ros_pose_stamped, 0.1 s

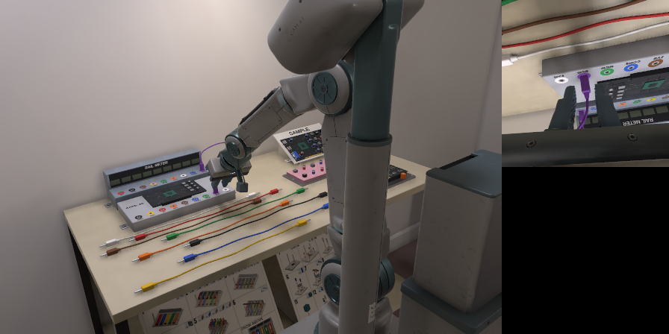R 562 31 76, 66 -1 -75, 9 99 7, 22. Base. Camera -393 517 570, 78 -49 -39, -55 -84 -5
pose: {position: {x: 0.5620, y: 0.0306, z: 0.0755}, orientation: {x: 0.052, y: 0.935, z: 0.016, w: 0.351}}
gripper: {position: 0.0219}
base: {forward: 0.0000, left: 0.0000, turn_left: 0.000}

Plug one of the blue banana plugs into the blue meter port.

pose: {position: {x: 0.5448, y: 0.0415, z: 0.0803}, orientation: {x: 0.110, y: 0.949, z: 0.041, w: 0.293}}
